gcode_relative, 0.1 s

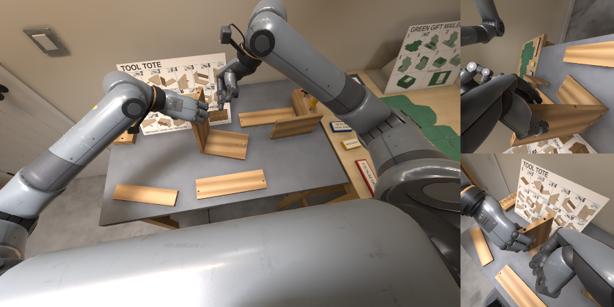R 468 -47 313, -57 27 -77, 81 33 -48, 0, tips 23 43 81, 23 47 124, 6 44 75, -13 40 67. L 504 50 239, 49 -20 -85, 35 94 -1, 35, tips 16 -20 124, 26 -73 125, 6 -72 125, -15 -72 121. Base. Head -9 62. Camera 113 -10 698, 46 -7 -89, -16 -99 0

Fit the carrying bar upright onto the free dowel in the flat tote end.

T2 G91 G1 X-3.7 Y1.6 Z6.4 A0.0 B0.0 C0.0 S36.1
